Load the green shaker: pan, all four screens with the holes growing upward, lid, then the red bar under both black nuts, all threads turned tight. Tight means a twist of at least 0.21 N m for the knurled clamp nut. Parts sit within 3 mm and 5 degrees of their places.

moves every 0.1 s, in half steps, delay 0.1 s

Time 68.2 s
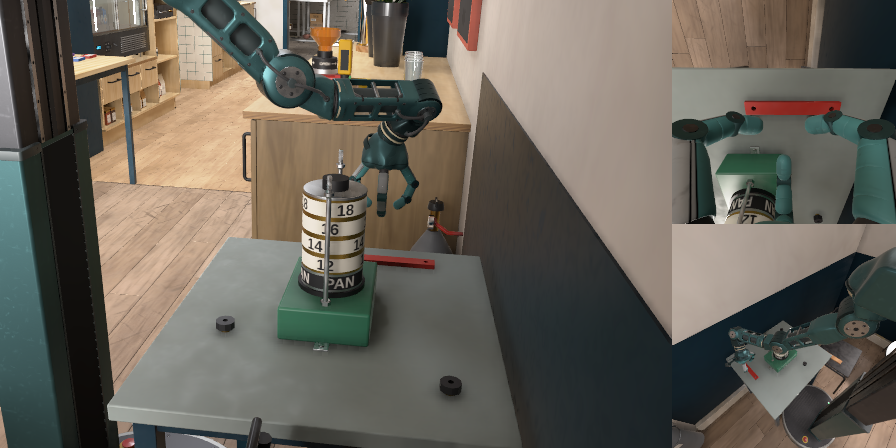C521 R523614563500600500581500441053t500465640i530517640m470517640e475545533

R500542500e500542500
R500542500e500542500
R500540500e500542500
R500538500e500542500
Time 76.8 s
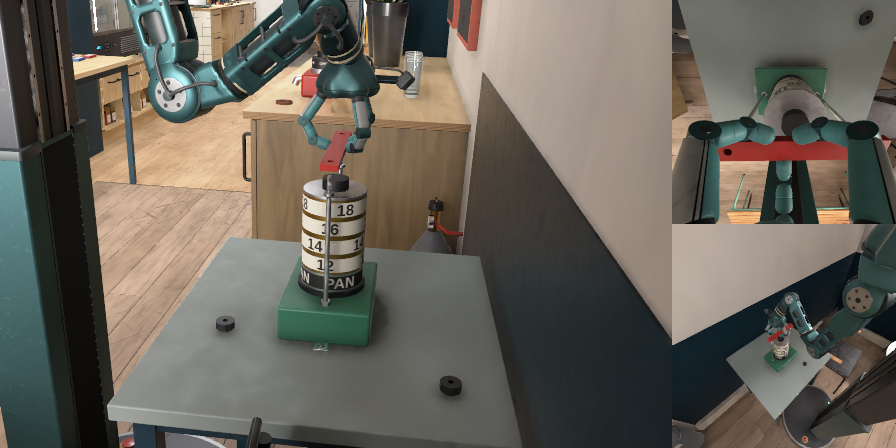C521 R502570508500600501441501419030t500480633i517510633m474515636e438547509

hold
R501500502
hold
hold
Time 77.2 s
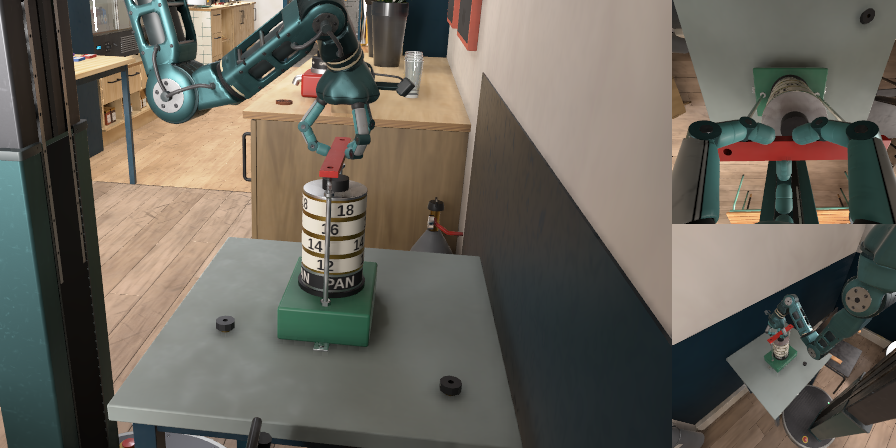C521 R502572509500600500441500419030t500480633i517510633m474515636e436547509

R500502500498500501500
R499506503
R499508503498500501500
R500508500
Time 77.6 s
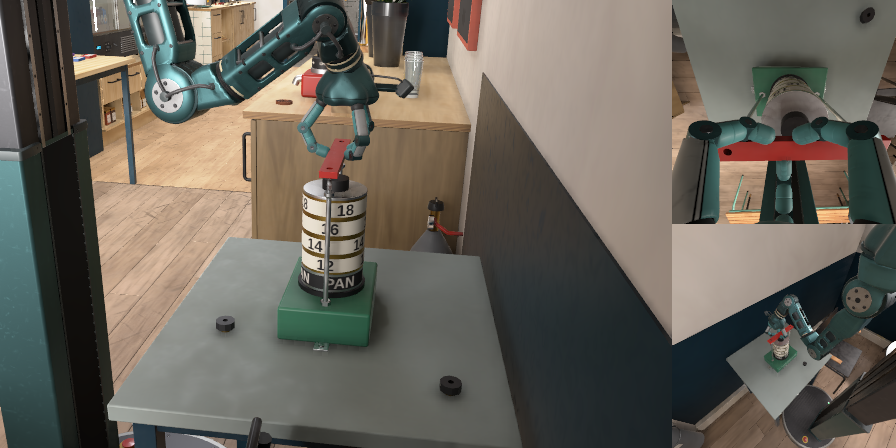C521 R501573509500600499441499419030t500480633i517510633m474515636e436547509

R500508500
R500510500
R500510500
R500510500
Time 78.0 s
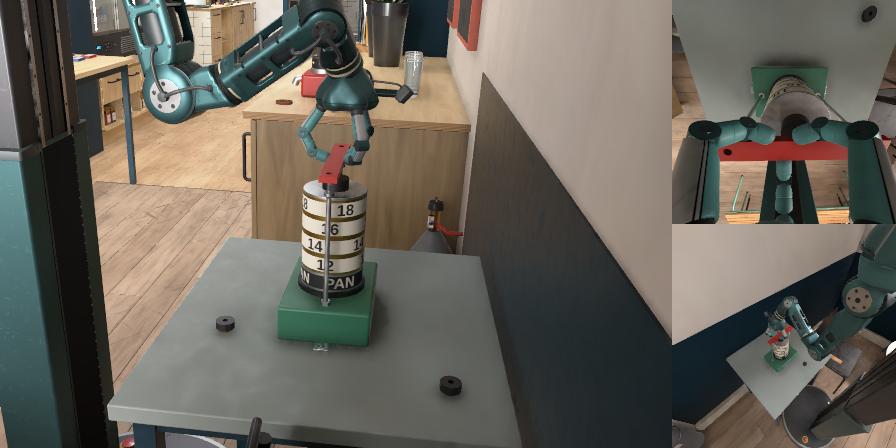C521 R502575509499600499441499419030t500480633i517510633m474515636e435548510

R500508500
R500508500
R500510500
R498510501
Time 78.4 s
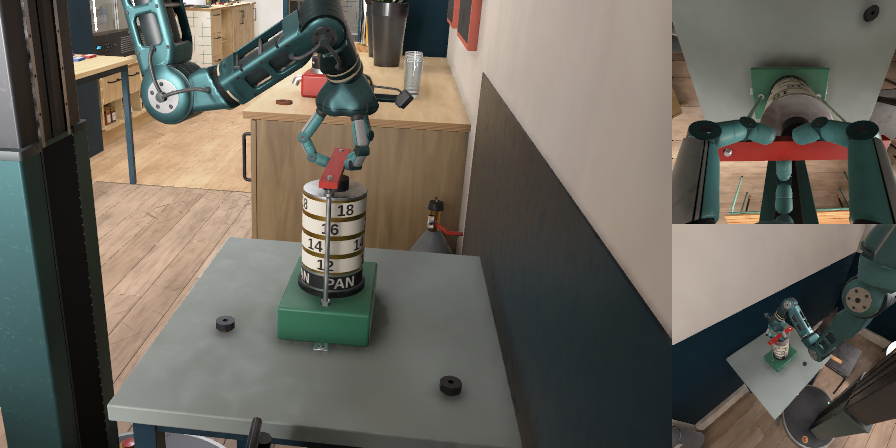C521 R502577509500600499441499419030t500480633i517510633m474515636e434548510

R498510501
R500510500
R500510500
R500510500
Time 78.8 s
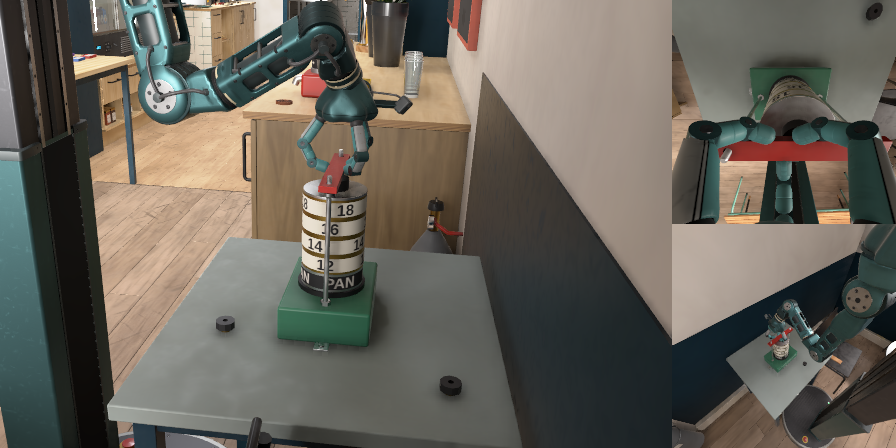C521 R502579509500600499441499419030t500480633i517510633m474515636e433548510

hold
R500500500
hold
hold
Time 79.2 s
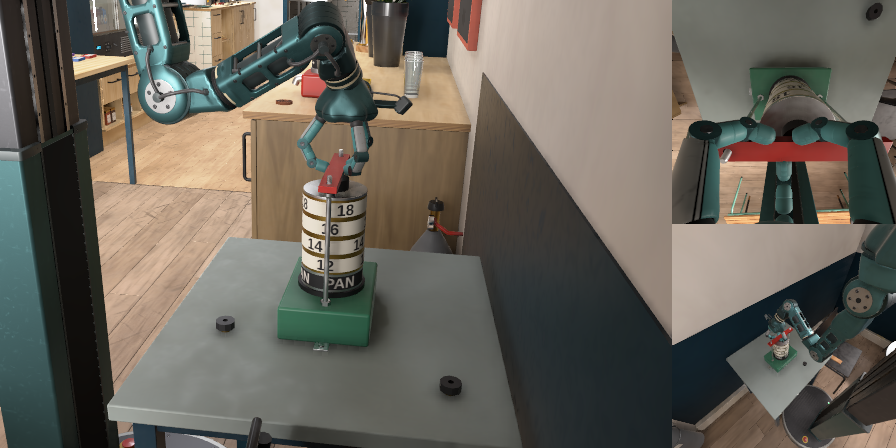C521 R502579509500600499441499419029t500480633i517510633m474515635e433548510

R500500500
hold
hold
hold
R499502498500498500500
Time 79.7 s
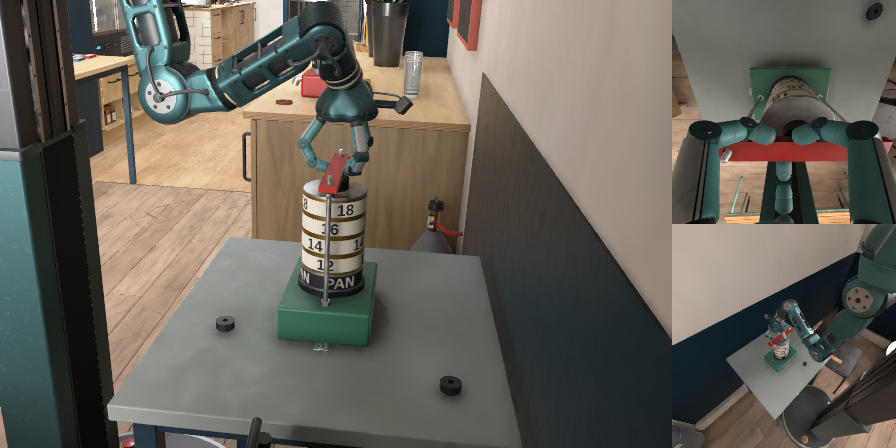C521 R502579509500600499441499419029t500480633i517510633m474515635e433548510

R499506498
R499508498
R500504500
hold
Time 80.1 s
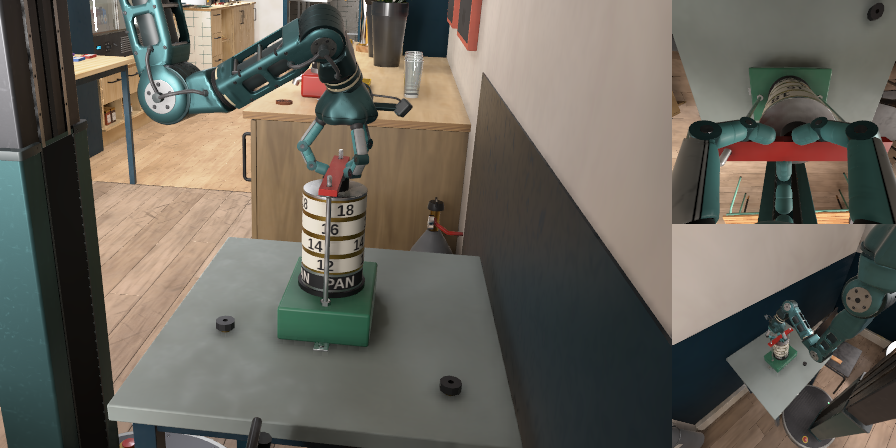C521 R502580509500600499442499419029t500480633i516509633m474515635e433548510

R500502500
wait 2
Ri493496495m517490491
Rt500499501i499499500m511494496
R498500501t500491504i508505505m502499502
Rt500485506i513508507m497502504
R497500499t500486505i514508506m496503504
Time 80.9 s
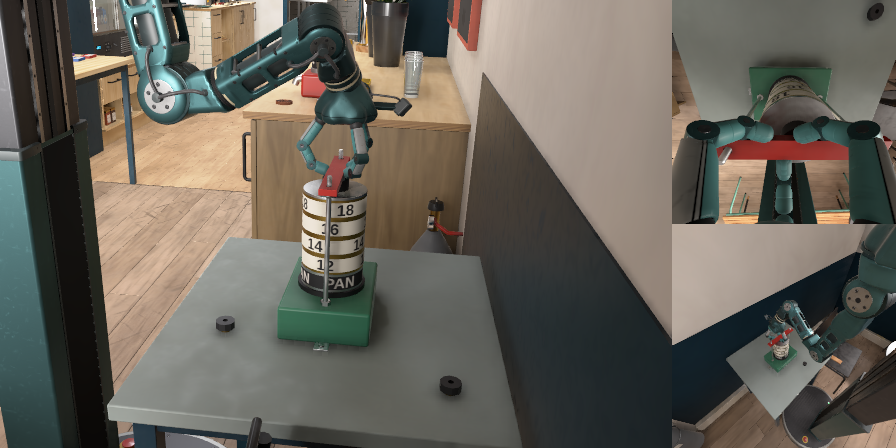C521 R501580509500600499442499418035t500475636i520512635m474515636e433548510

R497498499t500491503i510506504m494503504
R498492501t500498501i508505504m494503504
R498484501i507504503m498501501
R500480500i503502501
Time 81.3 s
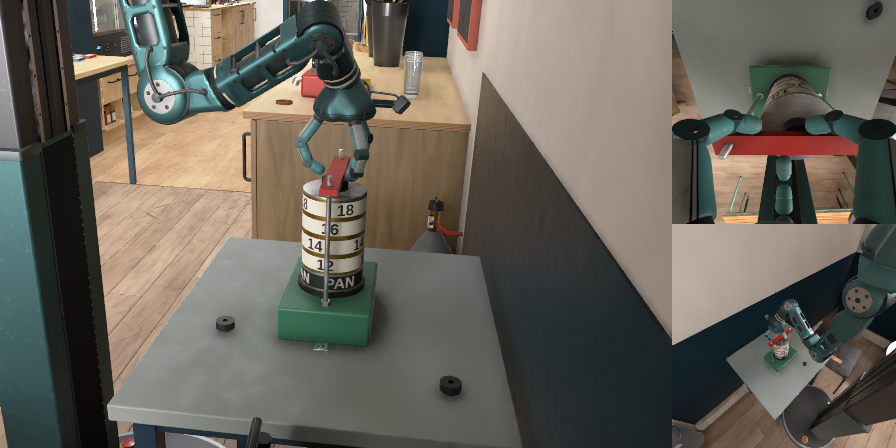C521 R501578509500600499442499419056t500464640i532519641m468518641e433548510

R500482500i498499499m501499499
R500490500i496498499
R500496500
hold
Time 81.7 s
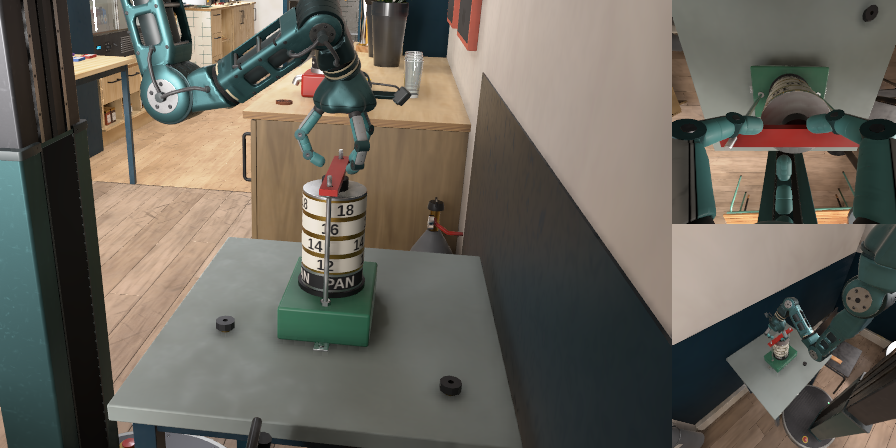C521 R501575509500600499442499419054t500465640i531518640m469518640e434548510

hold
Rt500498502i501501502m499501502
Rt500487509i511506509m489506509
Rt500473513i526515513m474515513
Rt500461510i532518510m468518510
Rt500466504i527516504m473516504
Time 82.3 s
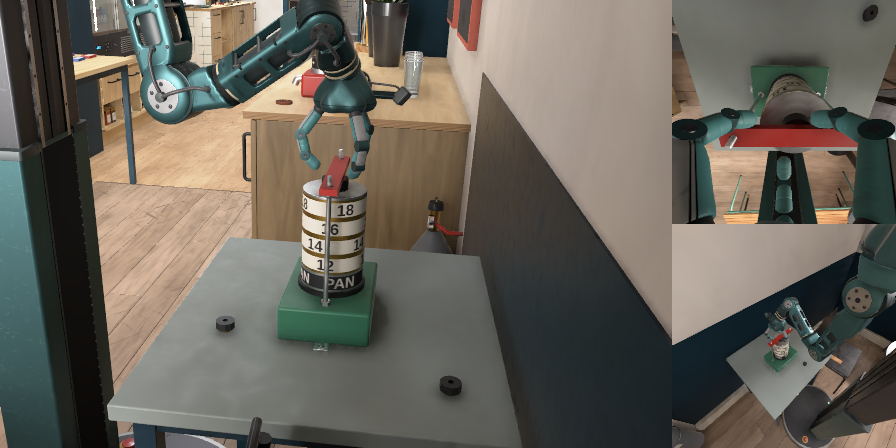C521 R501575509500600499442499419082t500451649i542525650m457525649e434548510

Rt500480499i519511499m482511499
Rt500491498
Rt500497499i504502499
hold
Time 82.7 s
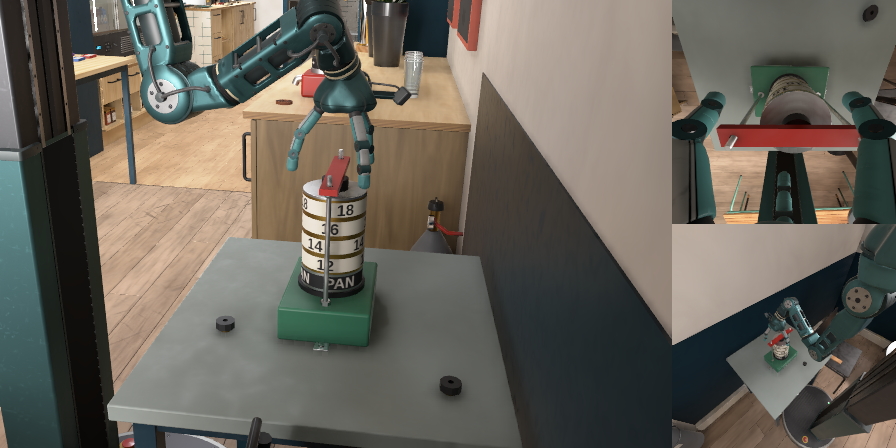C521 R501575509500600499442499419148t500417653i572542653m428541653e434548510

hold
hold
R500484500t500509500i495497500m505497500
R503466497500502500500t500513500i490494500m510494500
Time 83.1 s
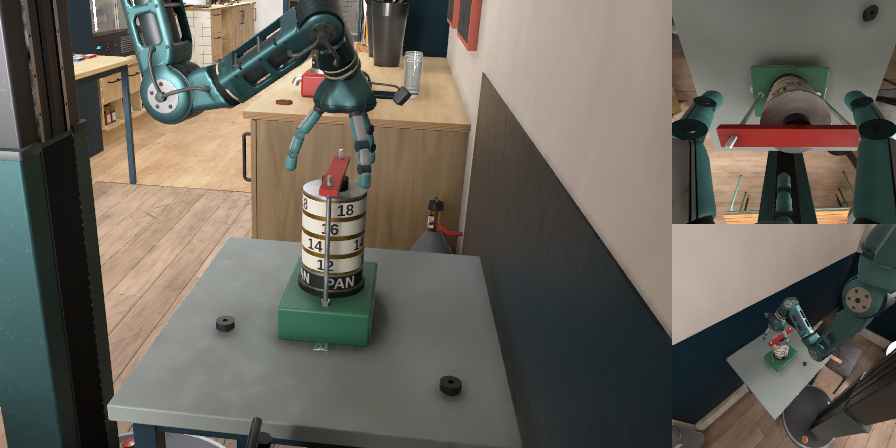C521 R501575509500600499442499419148t500416652i573542653m427542652e434548510

R515452484500510500500t500512500i491495500m510494500
R531452464500520500500t500508500i491495500m510494500
R553472441500530500500t500505500i491495500m510494500
R567496423500538500500t500504500i491495500m510494500
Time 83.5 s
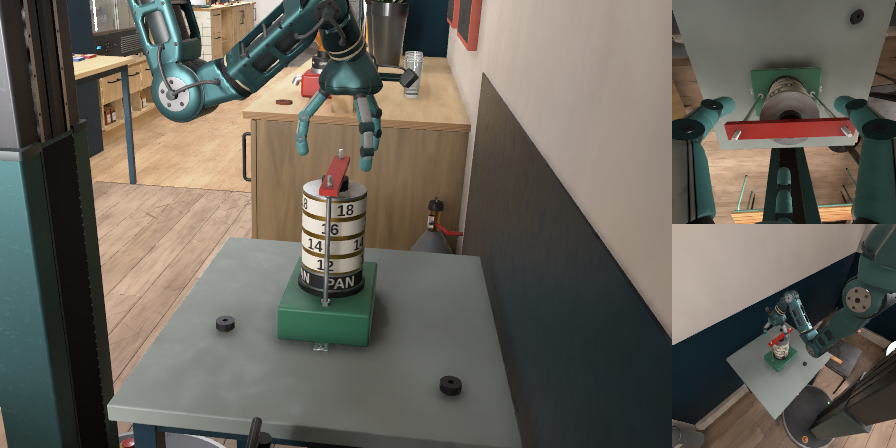C521 R504567505500600499436499423124t500430653i562536653m439535653e440546507

R572510413500540500500t500505500i491495500m510494500
R568514410499536498500t500507500i491495500m510494500
R564518409499534498500t500508500i491495500m510494500
R563520407499532498500t500508500i491495500m510494500
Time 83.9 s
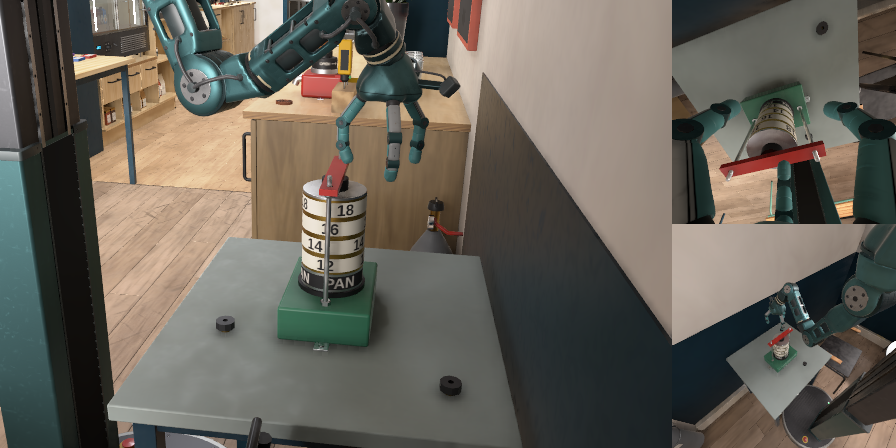C521 R518568488499600500418499443102t500437653i551529653m452528653e451542500

R561524406499530498500t500508500i490494500m510494500
R558530405497530499500t500508500i490494500m505497500
R557536408497528499500t500508500i491495500m505497500
R554540411499526498500t500510500i495497500m504498500
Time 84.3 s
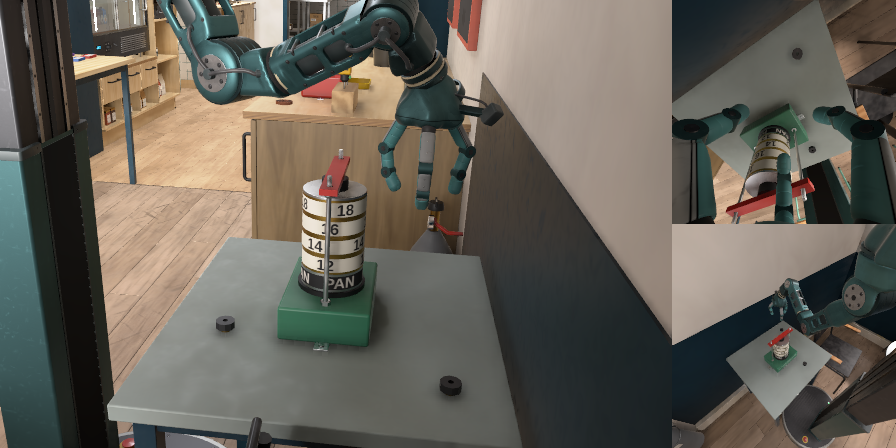C521 R529572471499600500408499460080t500446653i541524653m462522653e460535492

R548548419499524496500t500511500
R541554429497520497500t500505499i492495498m508495498
R525552454497514499500t500502500i499499500m501500500
R513544478t500503499i498499499m502499499
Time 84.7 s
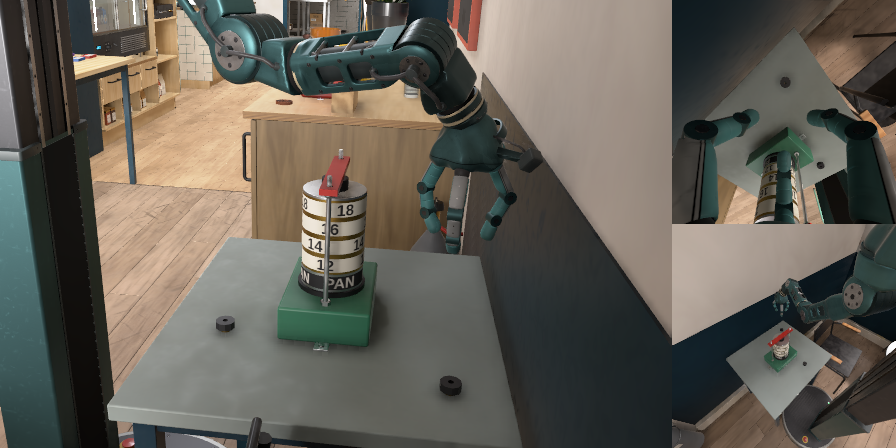C521 R541582452499600500402499479061t500459652i533519653m468519652e468526483

R504528494499502498500t500503500i503502500m497502500
Rm498501500
hold
hold
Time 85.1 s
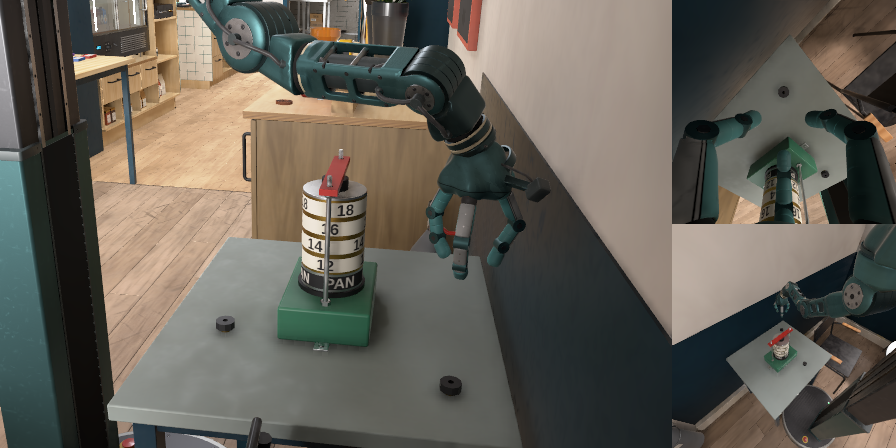C521 R543588449499600500402500483059t500461652i533519652m468519652e470523481

R500502500
R500512500e499514503
R501526502e498528501
R499538503e499540503
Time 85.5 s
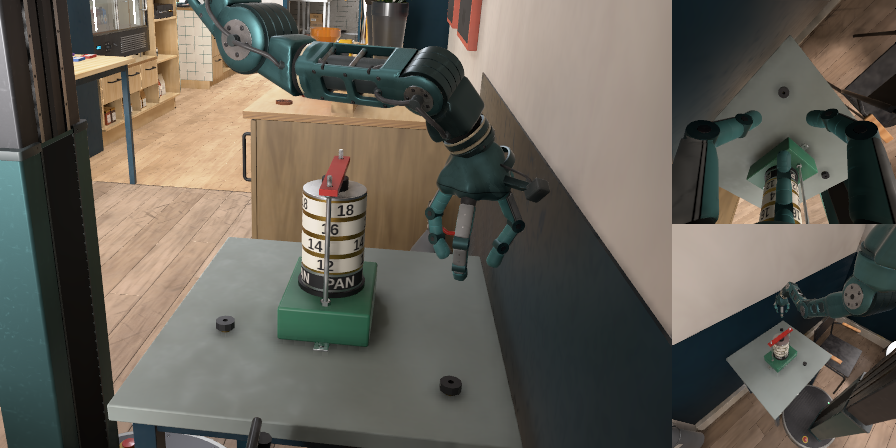C521 R543589449500600500402500482060t500462652i533519652m467519652e470524481

R500546500e500540500
R500554500e502540499
R500548500e502540499
R500542500e500542500
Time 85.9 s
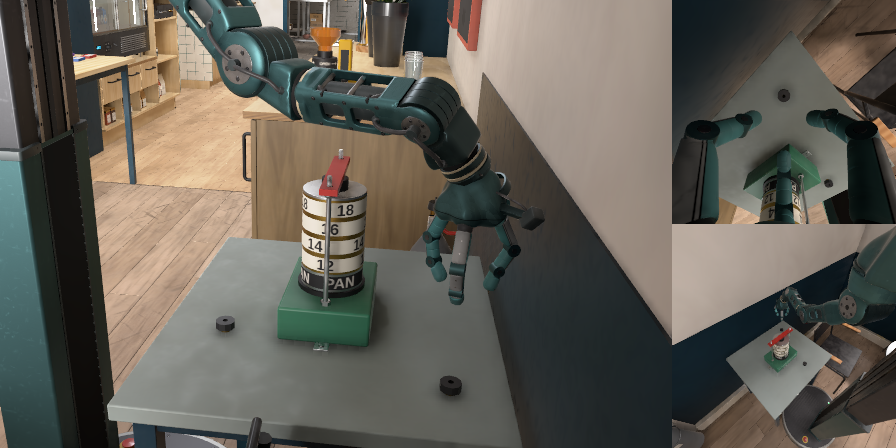C521 R543599449500600500402500482060t500462652i534519652m467519652e470532481

R500540500e500542500
R500540500e500542500
R500540500e500542500
R500540500e500542500
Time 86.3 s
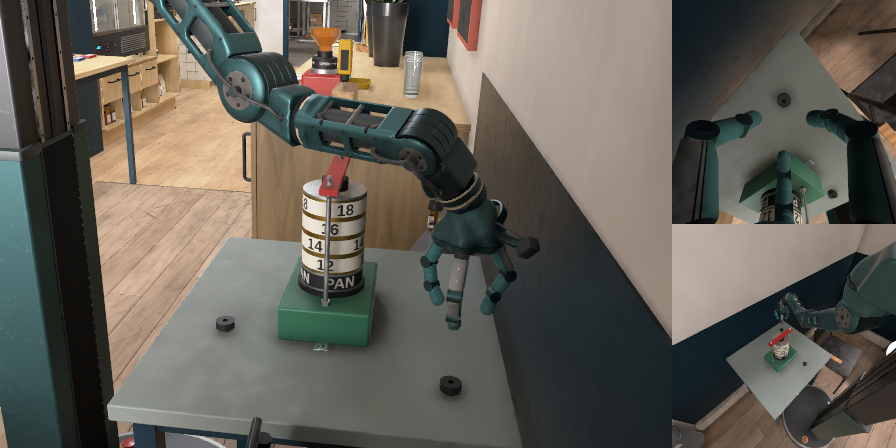C521 R543608449500600500402500482060t500462652i534519652m467519652e470541481

R500540500e500542500
R500542500e500542500
R500542500e500542500
R500540500e500542500
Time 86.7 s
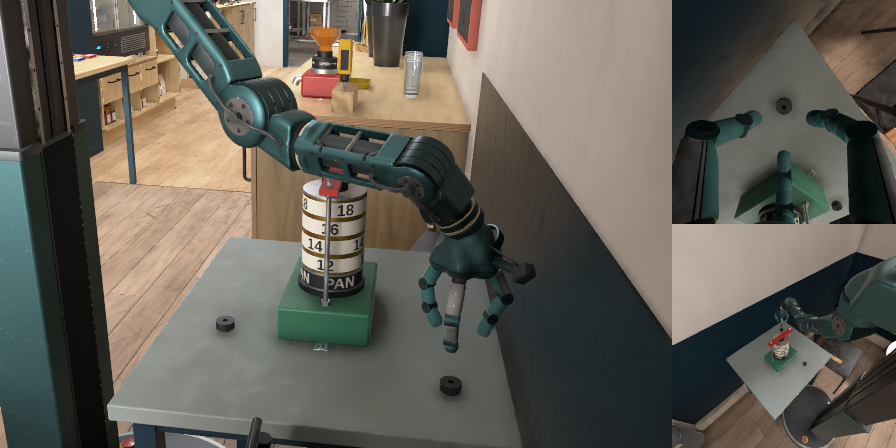C521 R543617449500600500402500482060t500462652i534519652m467519652e470550481

R500540500e500542500
R500538500e500542500
R500528500e498544501
R500516500e498530501
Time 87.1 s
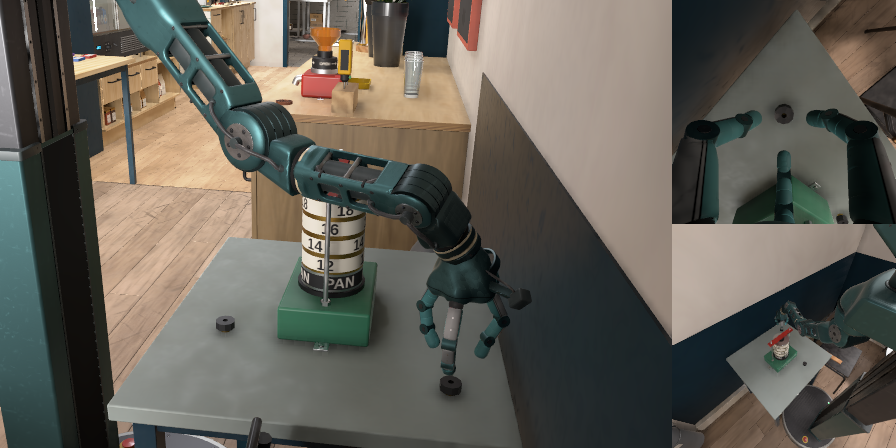C521 R543624449500600500402500482060t500462652i534519652m467519652e470559481

hold
R500500500
hold
hold
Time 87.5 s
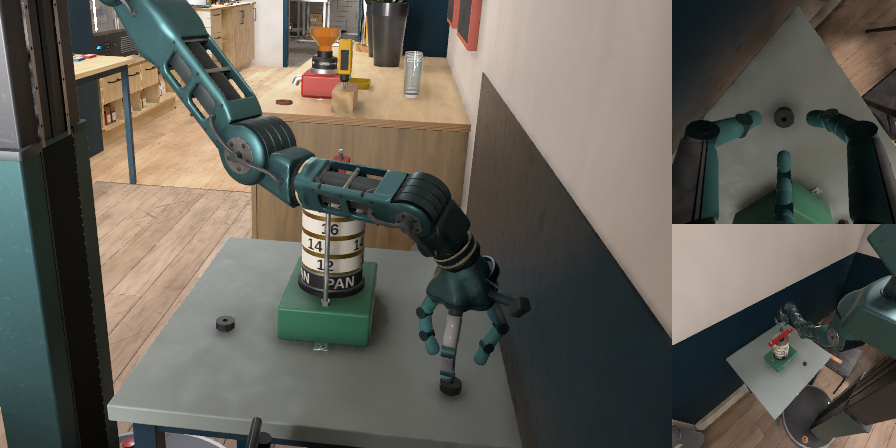C521 R543627449500600500402500482060t500462652i534519652m467519652e470562481

R500508500t500502500i498499500m502499500
R500516500t500504500i496498500m504498500
R500526500t500504500
R500530500t500504500i496498500m504498500
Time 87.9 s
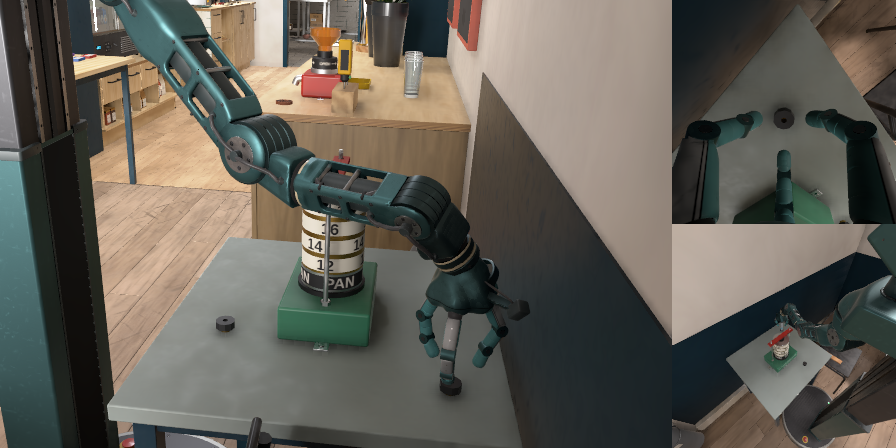C521 R543629449500600500402500482056t500463652i532518652m469518652e470562481

R500532500t500504500i496498500m503498500
R500532500t500504500i496498500m503498500
R500528500t500504500i496498500m503498500
R500520500t500504500i496498500m503498500
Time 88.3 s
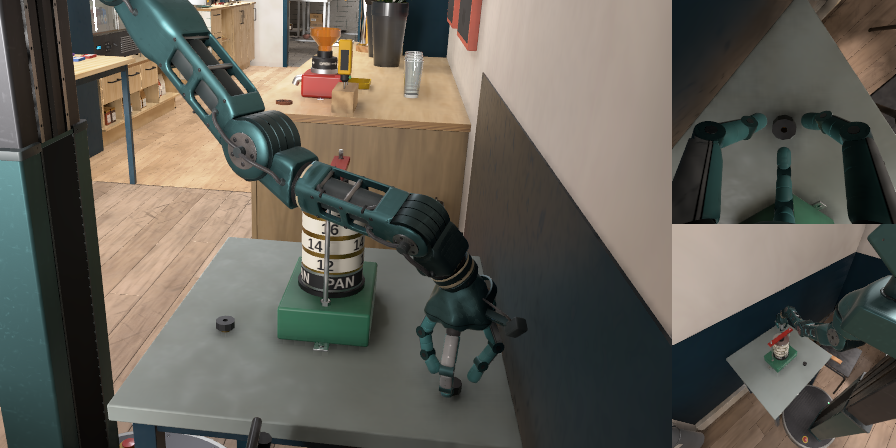C521 R543635449500600500402500482046t500469652i527516652m473516652e472560480

R500510500t500504500i496498500m503498500
Rt500504500i496498500m503498500
Rt500504500i496498500m503498500
Rt500504500i496498500m503498500
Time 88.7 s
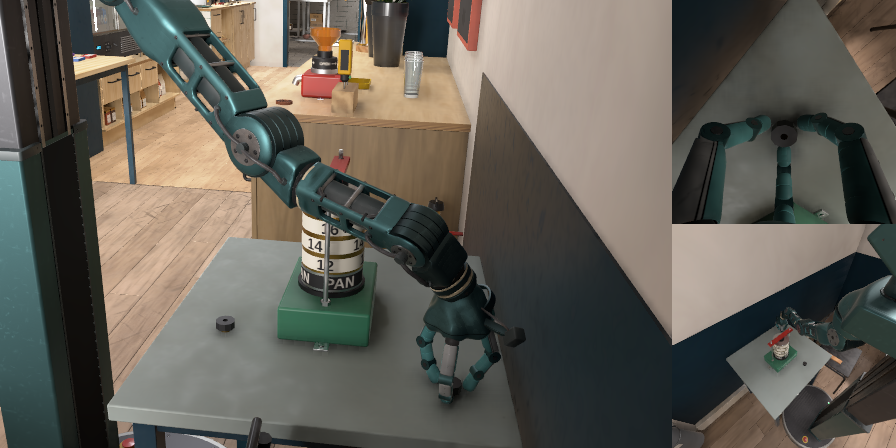C521 R543638449500600500402500482037t500474652i523513652m476514652e472559479

Rt500504500i496498500m503498500
Rt500504500i496498500m503498500
Rt500504500i496498500m503498500
Rt500501500i499499500m501500500
Rt500504498i494496497m506497498
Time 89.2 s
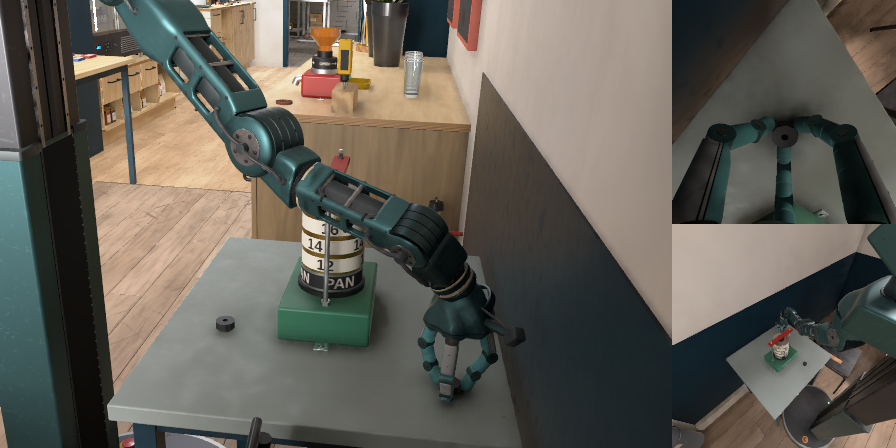C521 R543638449500600500402500482028t500479653i519511653m480512653e472559479

Rt500509496i488493494m511493495
Rt500512494i485491491m515491492
Rt500511495i485492492m514492493
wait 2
R500496500
R500486500e500484500
R500470500e502466499
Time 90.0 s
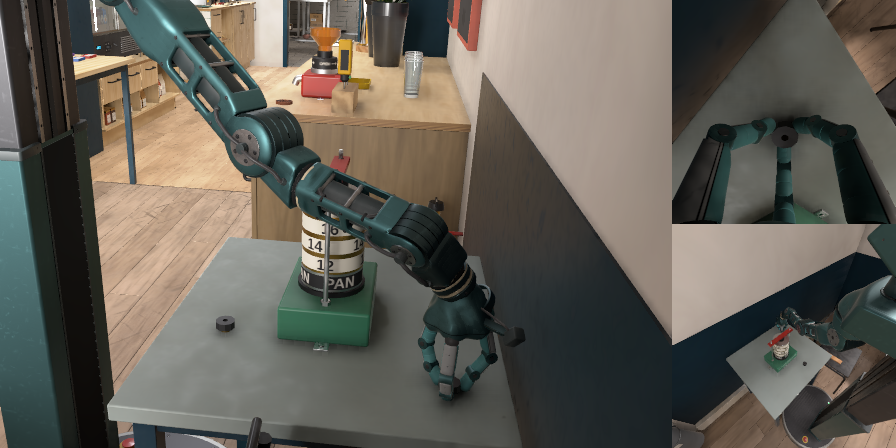C521 R543638449500600500402500482025t500480652i518510652m481511652e472559479

R500454500e498458501
R498444501e495464504
R498446501e495462504
R500456500e500456500
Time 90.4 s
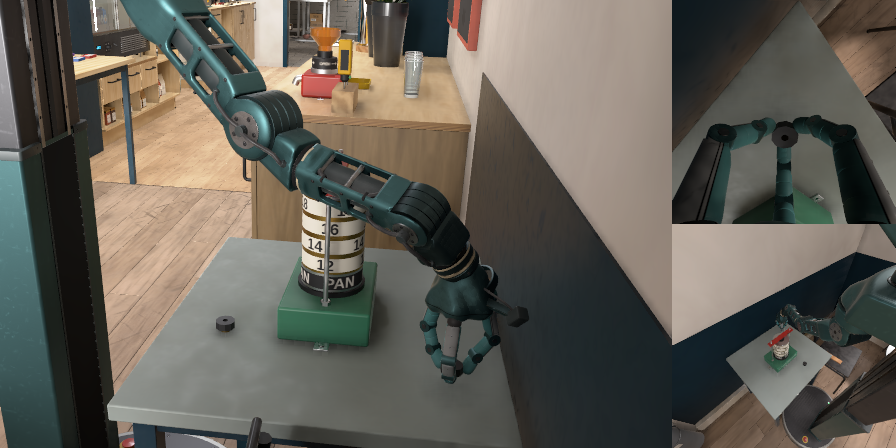C521 R543630449500600500402500482025t500480652i518510652m481511652e472552480

R500458500e502456499
R502456499e500456500
R500458500e500456500
R501458502e500456500
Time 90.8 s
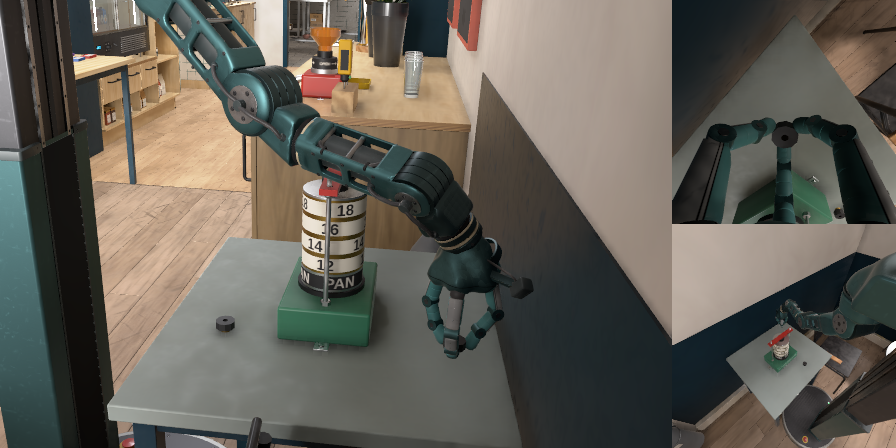C521 R543620449500600500402500482025t500480652i518510652m481511652e472543480

R501462502e502454499
R500474500e505452496
R500488500
hold
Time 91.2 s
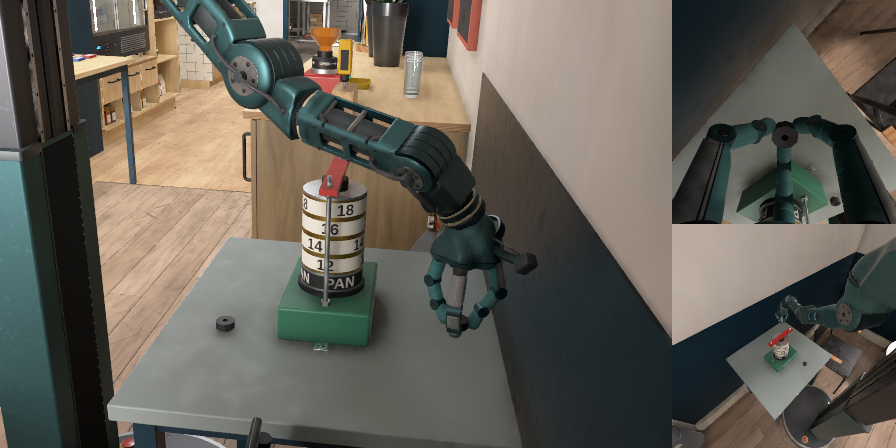C521 R543612449500600500402500482025t500480652i518510652m481511652e472533479

hold
hold
hold
R500480500
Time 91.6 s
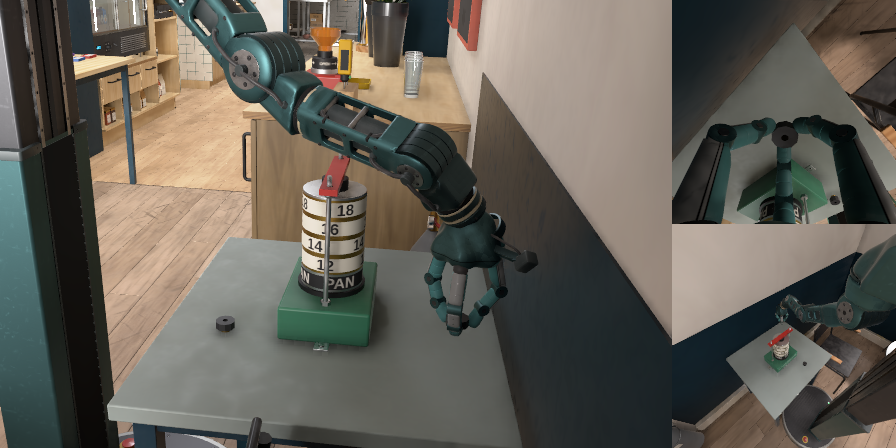C521 R543611449500600500402500482025t500480652i518510652m481511652e472533479

R500458500
R496432501
R493412503
R489398504
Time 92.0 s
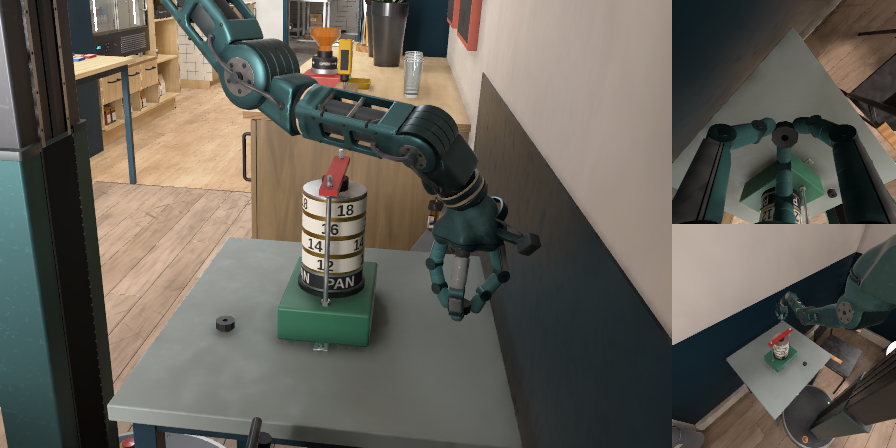C521 R543606449500600500402500482025t500480652i518510652m481511652e470536481

R486394508
R484394508
R482396509
R484400508
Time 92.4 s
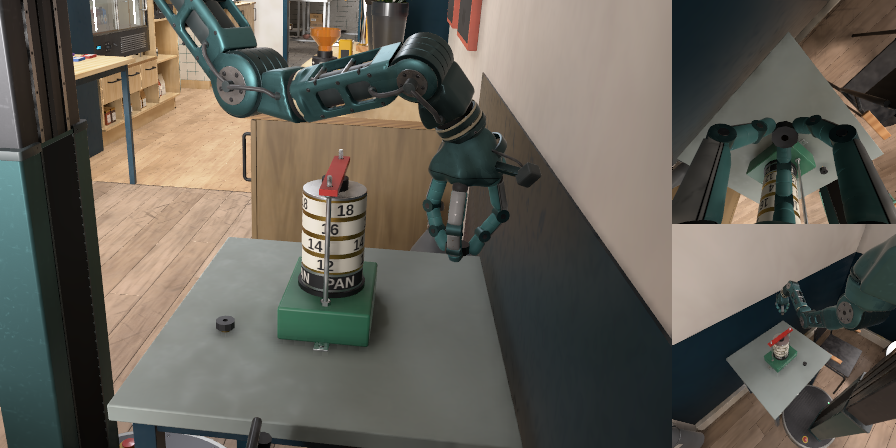C521 R540582450500600500402500482025t500480652i518510652m481511652e468538482

R484406508
R488426507
R493450505
R497476503
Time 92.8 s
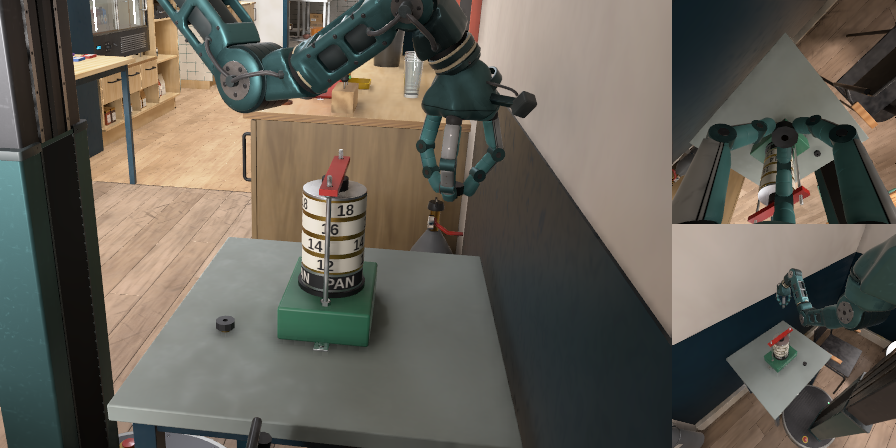C521 R536563452500600500402500483025t500480652i518510652m481511652e469536481

hold
hold
hold
B499500500
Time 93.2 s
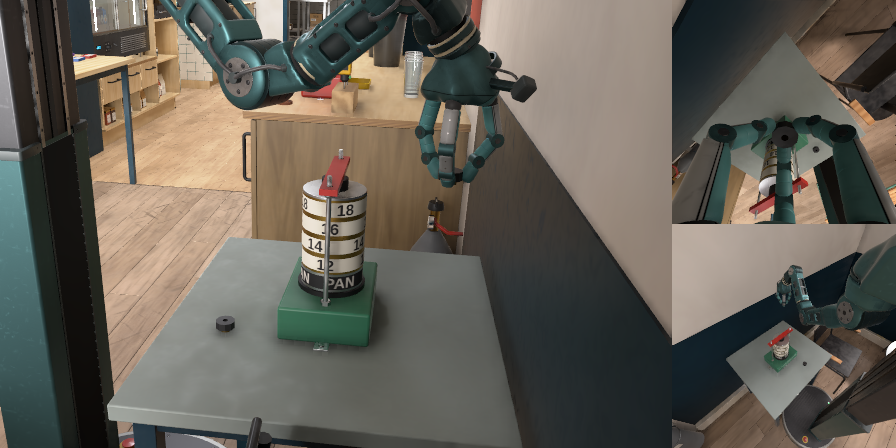C521 R536560452500600500402500482025t500480652i518510652m481511652e470535480

B491500500
B476500500
B460500499
B450500497
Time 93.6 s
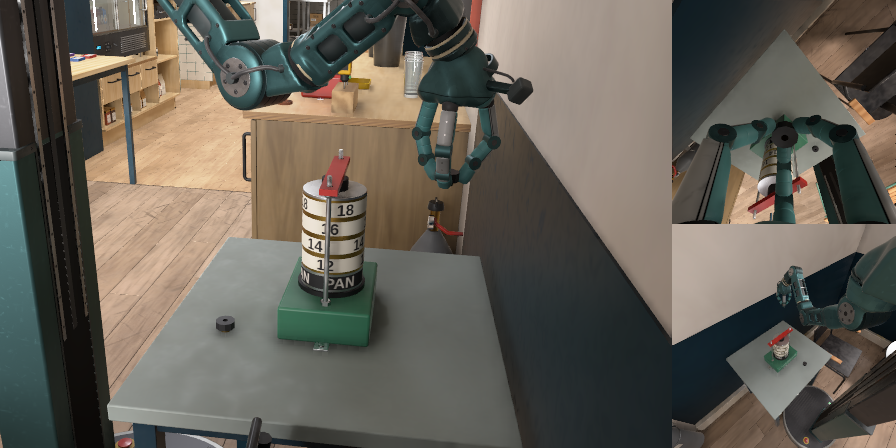C521 R534561453499600500402499482025t500480652i518510652m481511652e466535481

B448500497
B453500497
B466500498
B483500499
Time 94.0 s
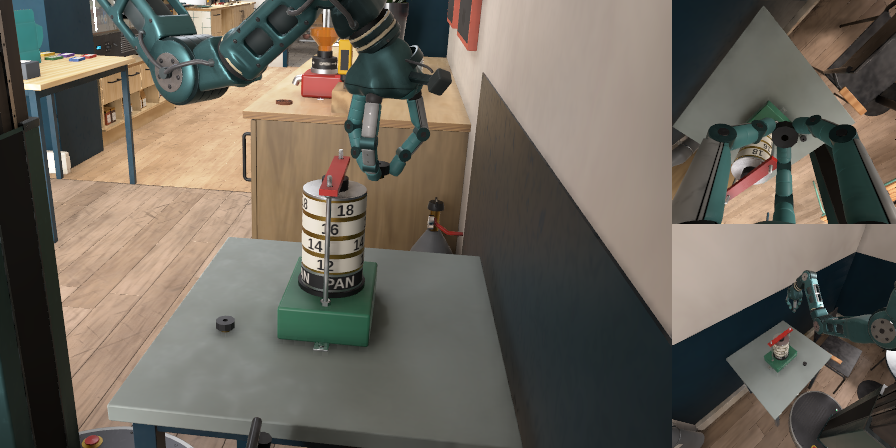C521 R509559454500600500402500482025t500480652i518510652m481511652e446535482

B490500508
B481500526
B465499546
R487490505 B454498556
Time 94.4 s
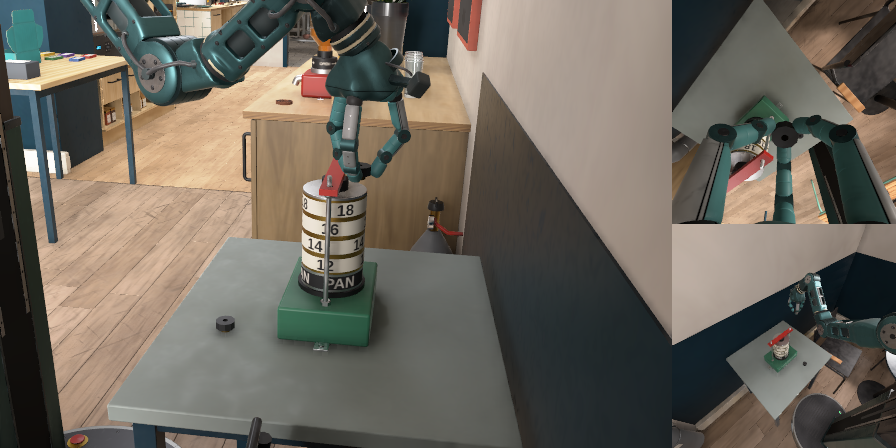C521 R506560456500600500402500481025t500480652i518510652m481511652e439535484

R477486507 B451498558
B456498551
B468499537
B485500518
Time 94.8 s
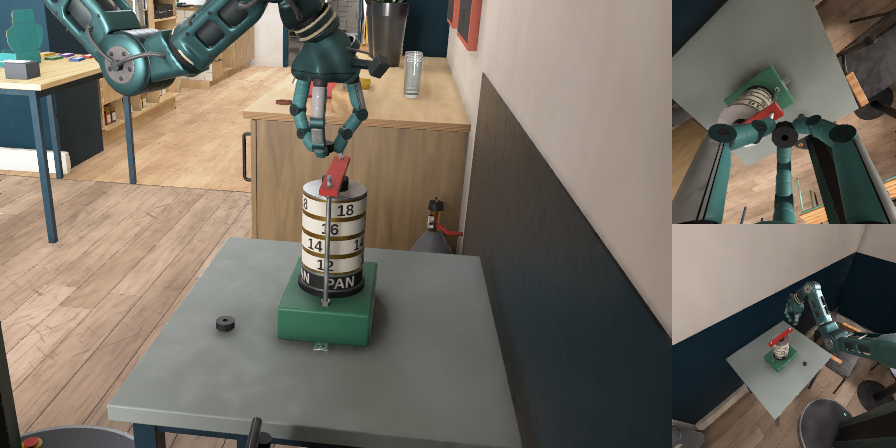C521 R494559479500600500406500466025t500480652i518510652m481511652e424535496

R521512494
R514508497
hold
hold
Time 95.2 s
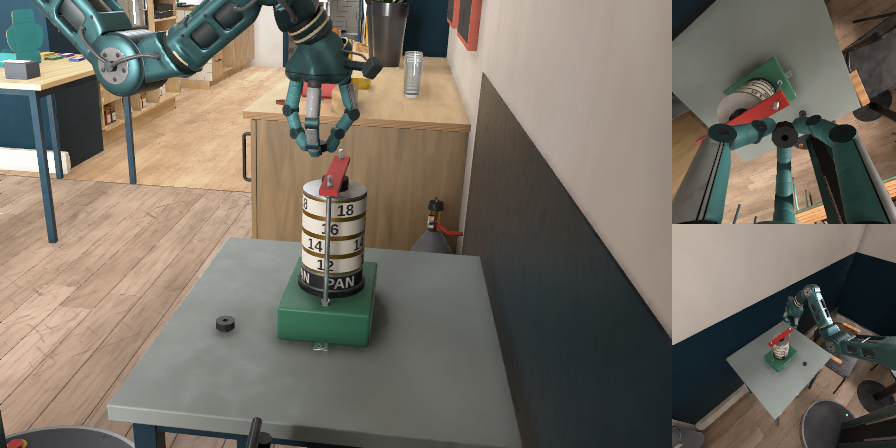C521 R492561484500600500408500461025t500480652i518510652m481511652e421535498

hold
hold
hold
hold
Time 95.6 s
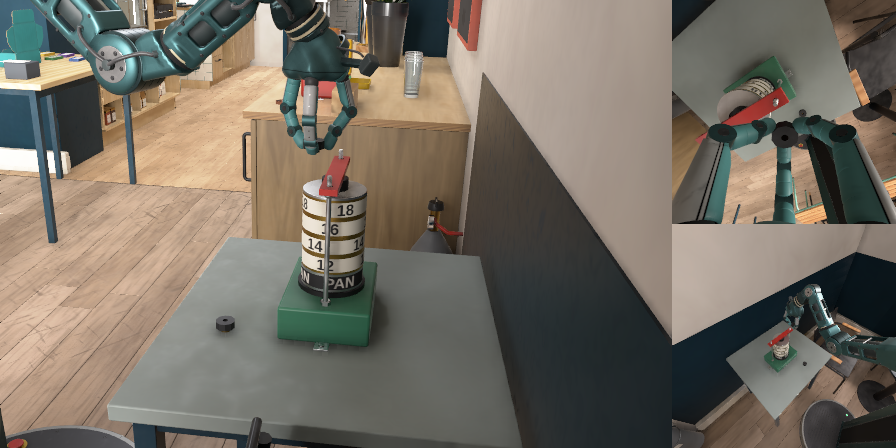C521 R490560485500600500408500461025t500480652i518510652m481511652e421535498

R503500501
hold
R500502500
R508512499i487492493m514492492
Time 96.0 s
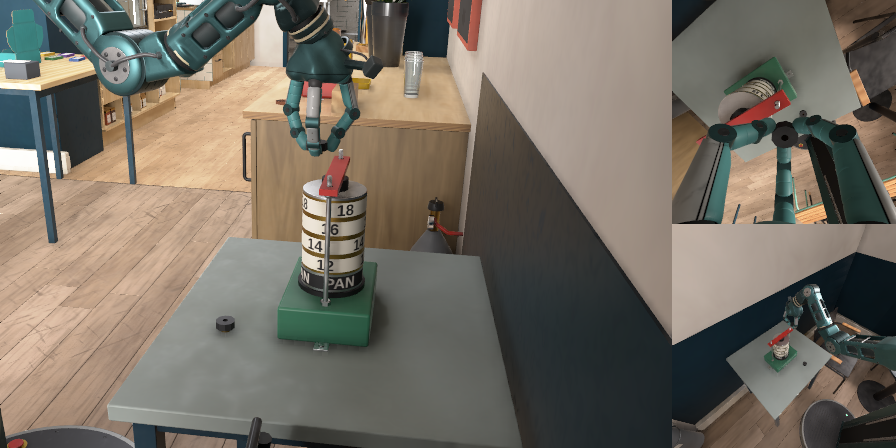C521 R491560485500600500408500461025t500480652i518510652m481511652e421535498

R517522500500498500500
R522526500t500508497i489493495m512493494
R520524501500498500500t500506498i491494496m509495496
R513518501
